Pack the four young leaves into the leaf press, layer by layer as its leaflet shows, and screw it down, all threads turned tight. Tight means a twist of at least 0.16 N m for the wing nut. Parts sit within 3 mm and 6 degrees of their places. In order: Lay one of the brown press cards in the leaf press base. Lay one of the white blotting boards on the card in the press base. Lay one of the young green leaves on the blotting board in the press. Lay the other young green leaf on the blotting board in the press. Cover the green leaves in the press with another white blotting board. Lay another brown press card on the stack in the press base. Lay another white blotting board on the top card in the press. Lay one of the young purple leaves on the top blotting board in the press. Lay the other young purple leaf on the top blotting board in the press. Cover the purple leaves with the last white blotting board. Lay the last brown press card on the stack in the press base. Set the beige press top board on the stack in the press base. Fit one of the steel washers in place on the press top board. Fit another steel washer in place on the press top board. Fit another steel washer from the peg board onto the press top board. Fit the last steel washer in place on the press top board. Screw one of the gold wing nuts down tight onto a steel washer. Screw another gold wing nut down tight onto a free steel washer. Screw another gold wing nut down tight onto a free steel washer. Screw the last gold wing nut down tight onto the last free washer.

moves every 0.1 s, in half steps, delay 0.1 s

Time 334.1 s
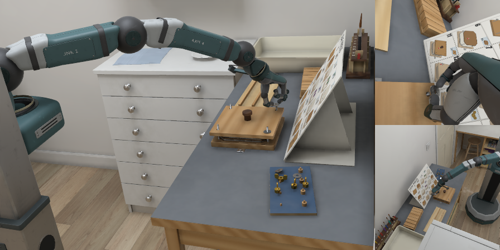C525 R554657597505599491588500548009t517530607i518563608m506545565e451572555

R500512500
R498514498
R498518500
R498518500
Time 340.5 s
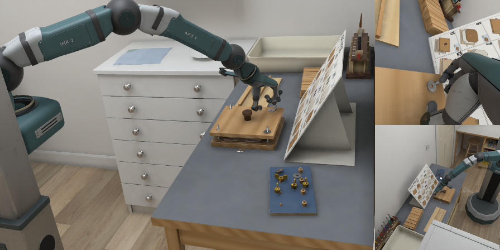C525 R546657595505599491588500548026t517518606i516575607m506544574e449559555

R500482500
R500486500
hold
hold
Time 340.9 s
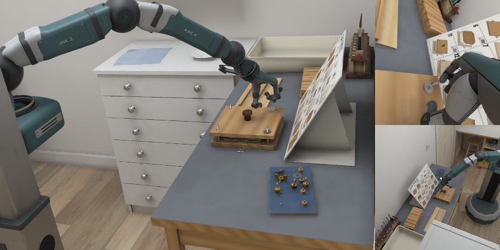C525 R547654595505599491588499548026t517518606i516575607m506544574e449558555

R491486474502504500500t500504500i500495500
R480476447502510502500
R471478419504516502500
R467492405504518502500t500501500i500500501
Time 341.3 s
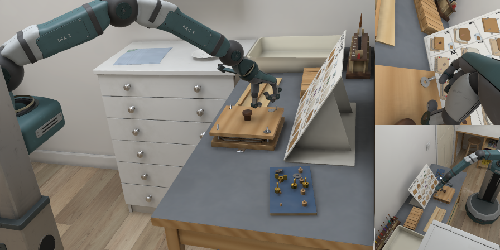C525 R545652591505600492589499546023t517520606i517573607m506544574e448552552

R464500399504520502500i500498500m500500499
R462500395504522502500t500501500i500499500m500500501
R462498393504522502500t500500499i500498499m500499500
R462498393504522502500t500501500i500501500m500500501
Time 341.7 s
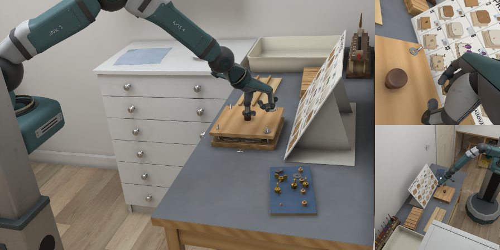C525 R537651570503600495595498532019t517522606i517570608m506544574e446540544

R464498393504524502500
R464496393504524502500
R462492393504524502500
R462490395504524502500
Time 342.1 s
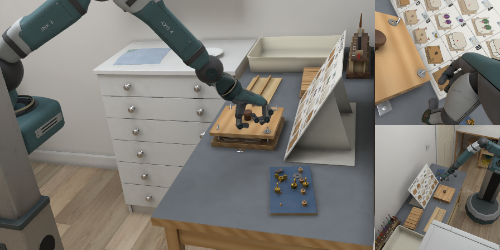C525 R530650551502600498598498518019t517523606i517570608m506544575e443531534

R464488393504526502500
R464488393504526502500
R462488393504526500500
R462488393504526500500
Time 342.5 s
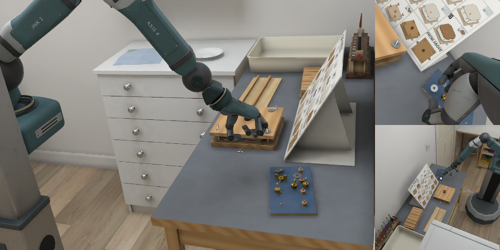C525 R522648530502600501600498500019t517523606i517571608m506544575e439525524

R462488393504528500500
R462488393504528500500
R462488393504528500500
R462490393504528500500
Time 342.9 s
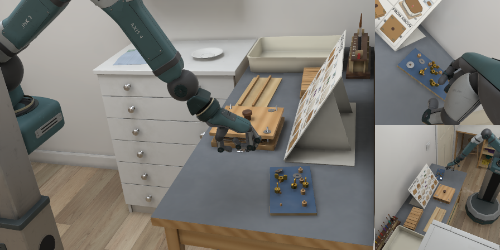C525 R514645507503600505597498478019t517523606i517571608m506544575e434520515

R465498405504524500500
R471506421502520500500
R482506453502512500500
R493502480
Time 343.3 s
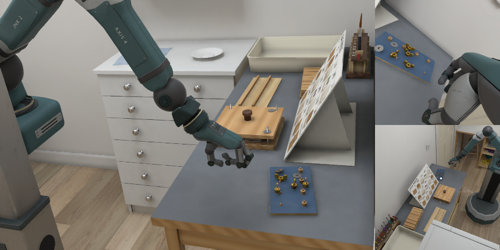C525 R507645488504600507592499461019t517523606i517571608m506544575e431519507

R498500494
hold
hold
hold
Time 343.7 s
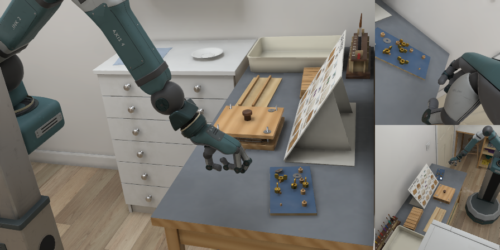C525 R506645486504600507591499459019t517523606i517571608m506544575e431519505

R500500500500500500500 B502500500
B506500500
B513500500
B521500500
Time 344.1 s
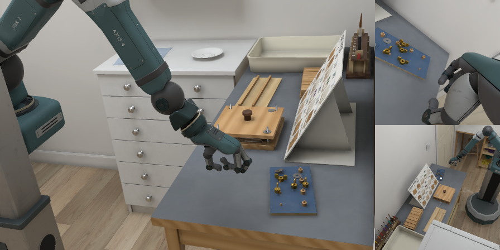C525 R506645486504600507591499459019t517523606i517571608m506544575e431519506

B529500500
B536500500
B542500500
B548500500
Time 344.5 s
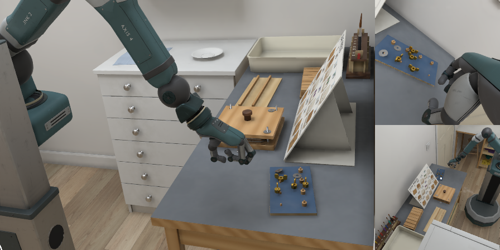C525 R510645497504600507591499459019t517523606i517571608m506544575e435519517

B553500501
B558500501
B563500501
B568500500
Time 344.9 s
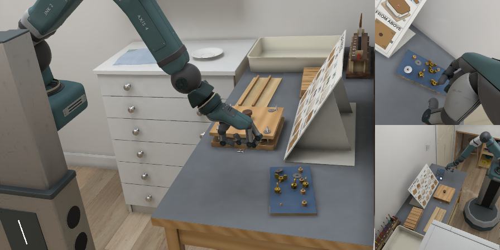C525 R516645514504600507591499459019t517523606i517571608m506544575e442519537

B571500500
B573500500
B574500500
B576500500
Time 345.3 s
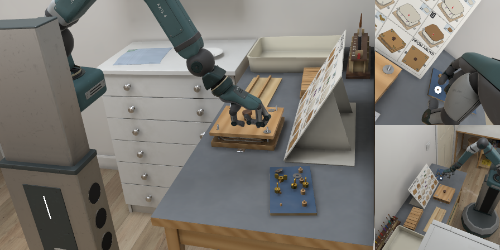C525 R527645545504600507591499459019t517523606i517571608m506544575e452519564

B576500501
B576500501
B574500500
B573500500
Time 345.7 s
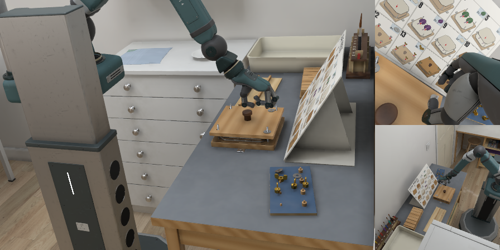C525 R538645574504600507591499459019t517523606i517571608m506544575e463519594

B570500500
B567500501
B562500500
B558500500
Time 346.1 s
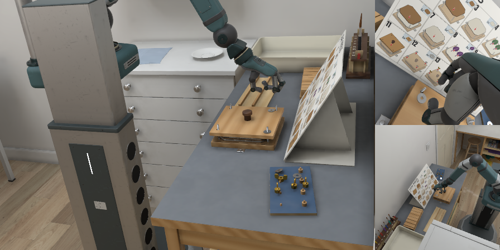C525 R548645602504600507591499459019t517523606i517571608m506544575e473519621

B553500500
B547500501
B540500500
B534500500
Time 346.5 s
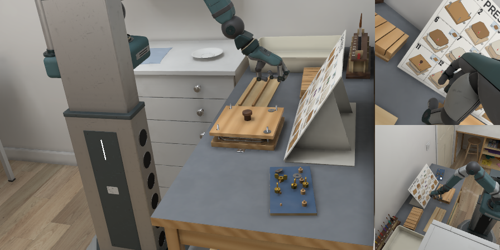C525 R556645623504600507591499459019t517523606i517571608m506544575e480519642

B527500500
B520500500
B513500500
hold
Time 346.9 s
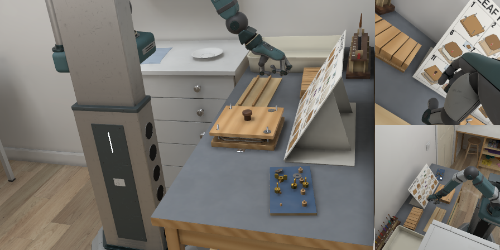C525 R560645635504600507591499459019t517523606i517571608m506544575e484519654

hold
hold
hold
hold
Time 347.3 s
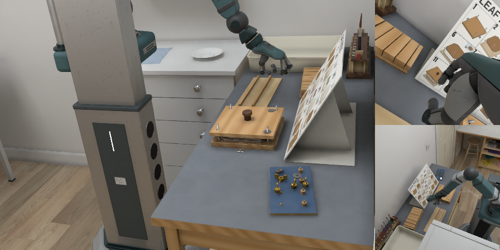C525 R560645636504600507591499459019t517523606i517571608m506544575e485519655

hold
hold
R487512460502510500500
R473524421504522498500
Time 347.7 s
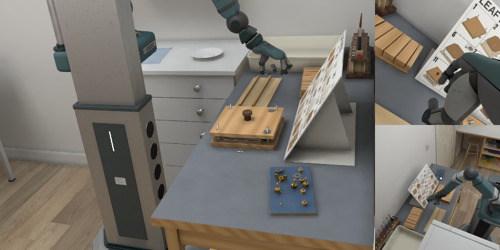C525 R560645636504600507591499459019t517523606i517571608m506544575e485519655

R467530399504528498500
R465526397504528498500
R465520397504528498500
R465514397504526498500
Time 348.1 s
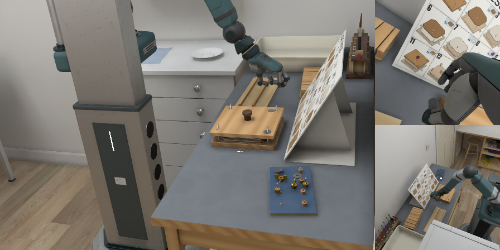C525 R554650618507599509583499444019t517523606i517571608m506544575e485523646

R467514407502524498500
R472514423502520498500
R483510455
R491504480
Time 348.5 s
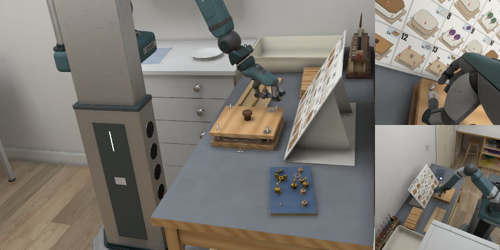C525 R548653600510599510572500430019t517523606i517571608m506544575e483526637

hold
R498500498500500500500
R500502500
R506516502500498500500
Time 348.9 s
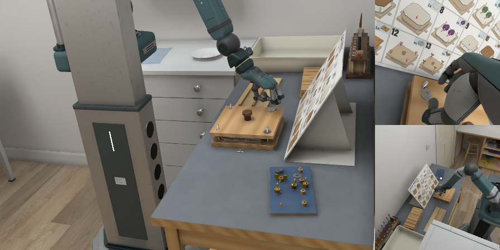C525 R547654597510599510571500429019t517523606i517571608m506544575e482527635

R510530504
R510534502500498500500
R504530500
R500518500
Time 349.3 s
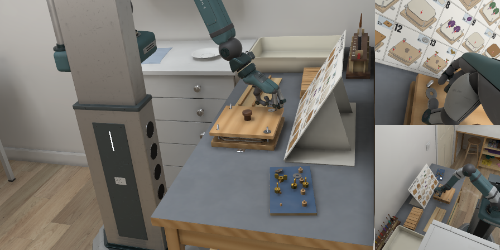C525 R549659598510599510571500430019t517523606i517571608m506544575e485531634

hold
R500500500
hold
Rt501505500i501495500
hold
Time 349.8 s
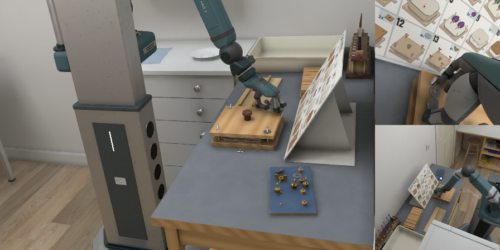C525 R549661598510599510571500430019t517524606i517571608m506544575e486532634

Ri501495500
Ri500495500
Rt500501500i500495500
Rt500502500i500495500
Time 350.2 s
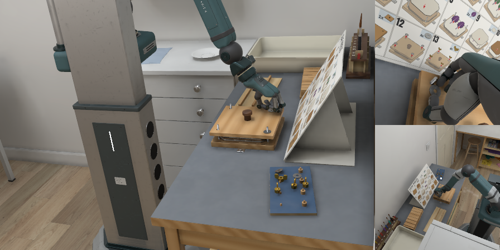C525 R549661598510599510571500430010t518529606i518564608m506544575e486532634

Rt500503500i500495500
Rt500499500i500499500
R500502500t500502498i500498498m500500498
R500504500t500503498i501497497m500500497
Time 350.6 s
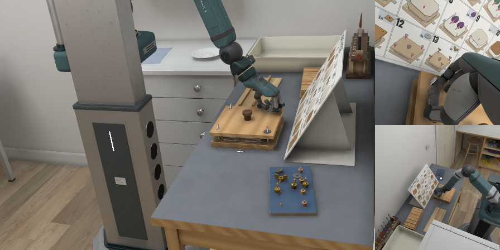C525 R549661598510599510571500430009t517529607i518561608m506544575e486532634

Ri501496499m500500497
R500504500t500503499i501496499m500500497
Rm500500497
Rm500500497
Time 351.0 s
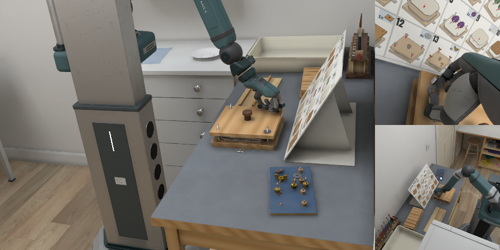C525 R549661598510599510571500430008t518530606i518562608m506544571e486533634

Rm500500497
hold
Rm500500497
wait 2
R500496500
